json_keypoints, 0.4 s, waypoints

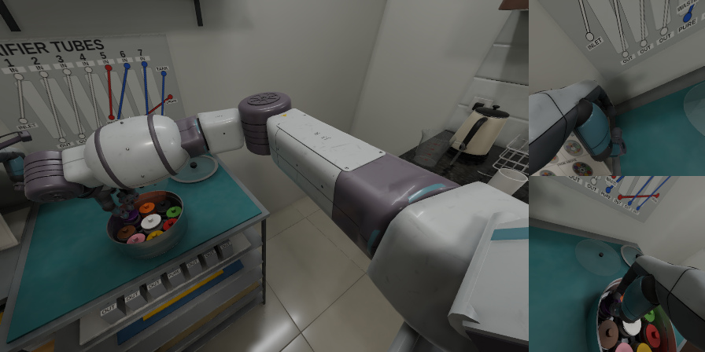R 802 -7 942, -1 1 -100, 69 -72 -1, 0, tips 21 43 153, 24 72 155, 9 55 79. L 1033 187 999, 0 0 -100, -100 -7 0, 15, tips 24 -33 133, 26 -83 135, 8 -54 93. Base. Camera 196 -56 1419, 60 -50 -62, -64 -77 0
{"right": {"points": [802.8, -7.9, 1062.1, 794.9, 0.3, 942.2, 808.9, -14.2, 942.0], "thumb": [21.4, 42.7, 152.8], "index": [24.3, 71.5, 154.6], "middle": [8.9, 55.2, 78.8]}, "left": {"points": [1033.0, 187.8, 1118.5, 1015.3, 186.0, 998.5, 1050.5, 188.4, 998.5], "thumb": [24.0, -33.2, 133.2], "index": [25.7, -83.3, 135.1], "middle": [8.4, -54.4, 93.3]}, "base": [0.0, 0.0, 0.000]}

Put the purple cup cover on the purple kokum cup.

{"right": {"points": [803.9, -6.4, 1046.1, 796.2, 1.8, 926.2, 810.1, -12.6, 926.0], "thumb": [24.2, 53.8, 149.8], "index": [26.0, 60.5, 151.1], "middle": [8.9, 55.0, 78.8]}, "left": {"points": [1033.8, 188.4, 1117.2, 1015.8, 186.5, 997.2, 1051.6, 189.0, 997.2], "thumb": [23.9, -33.4, 133.2], "index": [25.4, -82.4, 135.0], "middle": [8.4, -54.5, 92.8]}, "base": [-0.3, 0.7, 0.000]}
